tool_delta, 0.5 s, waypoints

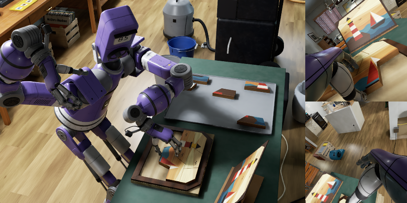R -247 648 966, 81 57 13, -10 35 -93, 96, tips 15 -12 123, 21 106 124, 4 106 125, -13 107 122. L 16 1103 1141, 25 97 -9, -92 26 30, 61, tips 15 -8 124, 24 -84 126, 6 -84 125, -10 -40 64. Base. Camera 1151, -3 59 81, 100 4 0

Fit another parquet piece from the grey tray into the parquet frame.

R500500500 L500496474502501498503t501500500i500497500m500497500r500500501 B500500500
